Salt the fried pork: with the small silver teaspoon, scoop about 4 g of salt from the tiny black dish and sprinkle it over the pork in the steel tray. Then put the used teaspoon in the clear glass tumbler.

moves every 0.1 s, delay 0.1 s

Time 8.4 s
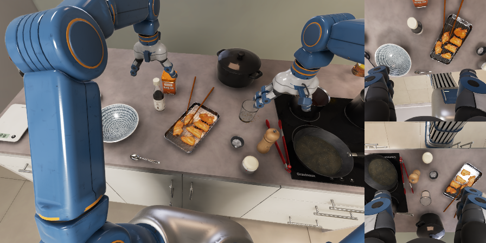C554 R577612342500600500402500518115t500428616i515570617m485570617e587538268 L476615383500600500598500482115t500572616i515429617m485429617e458545309

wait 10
R500502499 L500502499
R500507499e500508500 L500507499e500508500
R500514500e500516500 L500514500e500516500
R500520500e500520500 L500521500e500520500
R500525500e501521501 L500525500e500521501
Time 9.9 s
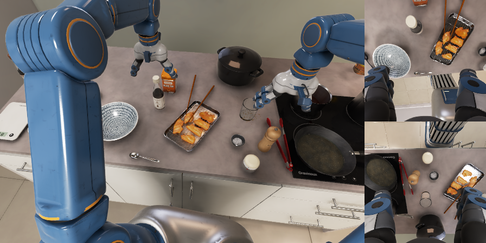C554 R577612342500600500402500518115t500428616i515570617m485570617e587537268 L476615383500600500598500482115t500572616i515429617m485429617e458544309

R500525500e501521501 L500524499e500521501
R500520500e500520500 L500520500e500520500
R499518499e499519500 L499518500e500519500
R499518499e500519499 L499518499e500519500
R500518500e500519500 L500518499e500519499
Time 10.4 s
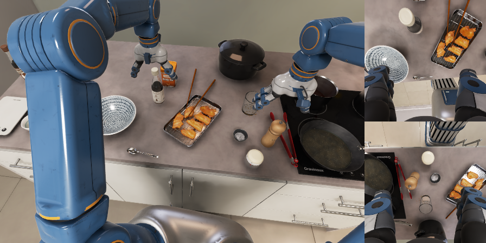C554 R577614342500600500402500518115t500428616i515570617m485570617e587538268 L476617383500600500598500482115t500572616i515429617m485429617e458544310

R500518500e500519500 L501518500e500519500
R500518500e500519500 L500518500e500519500
R500519499e500519500 L499519499e500519500
R500517499e500519499 L500517499e500519499
R500511499e499517498 L500510500e500517499
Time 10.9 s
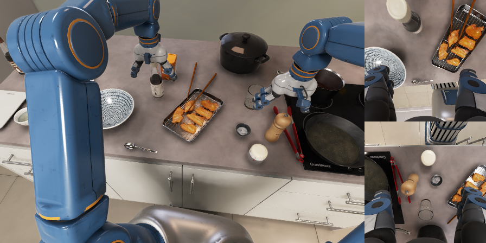C554 R577614342500600500402500518115t500428616i515570617m485570617e587538268 L476617383500600500598500482115t500572616i515429617m485429617e458544309

L500503500
hold
hold
hold
hold
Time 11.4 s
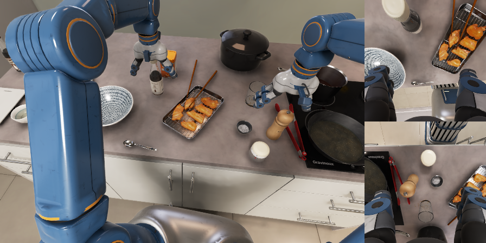C554 R577612342500600500402500518115t500428616i515570617m485570617e587538268 L476615383500600500598500482115t500572616i515429617m485429617e458545309

R502500499 L501502498500503500500t500498500i500504500m500504500
R504500498 L503503496500508500500t500491500i500509500m500509500
R507499496 L505505492500514501500t500488500i500512500m500512500
R510499494 L506508489500519501500t500489500i500511500m500511500
R513499493 L506510485500522501500t500490499i500511499m500511499
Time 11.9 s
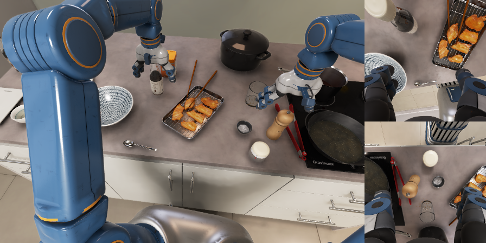C554 R580612341500600500402500518115t500428616i515570617m485570617e587538267 L478617380499600500594501466101t500563616i515439618m485439618e458544308

R515498492 L504511482500523501500t500489500i500511500m500511500
R517498491 L502514479500524501500t500489500i500511499m500511499
R520498490 L500516477500524502500t500489497i500512496m500512496
R522498489 L498517474501523502500t500489495i500512494m500512494
R523498488 L497517473501523502500t500488493i500513493m500513493
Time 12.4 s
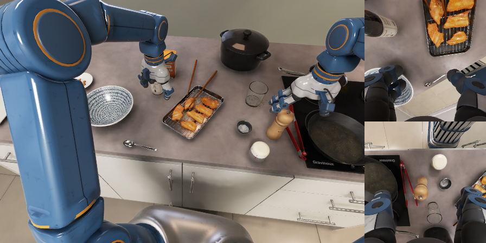C554 R589611336500600500402500518115t500428616i515570617m485570617e589537262 L479625369496600501570503428069t500547615i515456616m485456616e455540304

R523498487 L496517471501523503500t500488494i500512495m500512495
R524498487 L494517471501523503500t500488496i500512497m500512497
R524498488 L493517470502524503500t500489498i500511499m500511499
R524498488 L492517470503523503500t500490499i500511499m500511499
R524497488 L491517470503523503500t500494499i500506499m500506499
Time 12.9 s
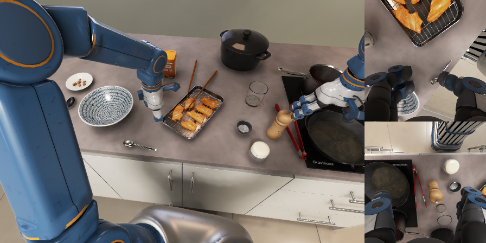C554 R602610330500600500402500518115t500428616i515570617m485570617e591536256 L476635353493599507530509405036t500531609i515472610m485472610e450535296

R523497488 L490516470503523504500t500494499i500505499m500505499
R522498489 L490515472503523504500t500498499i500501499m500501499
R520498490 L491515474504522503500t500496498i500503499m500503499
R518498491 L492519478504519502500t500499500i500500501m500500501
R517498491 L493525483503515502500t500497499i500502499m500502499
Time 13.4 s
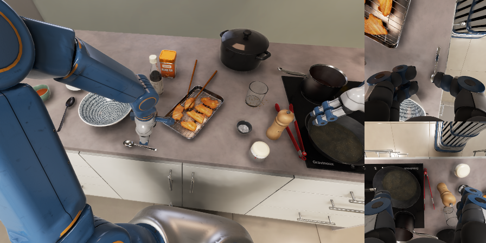C554 R615609324500600500402500518115t500428616i515570617m485570617e592535253 L471644338492598518487517402024t500524607i515478609m485478609e447531289

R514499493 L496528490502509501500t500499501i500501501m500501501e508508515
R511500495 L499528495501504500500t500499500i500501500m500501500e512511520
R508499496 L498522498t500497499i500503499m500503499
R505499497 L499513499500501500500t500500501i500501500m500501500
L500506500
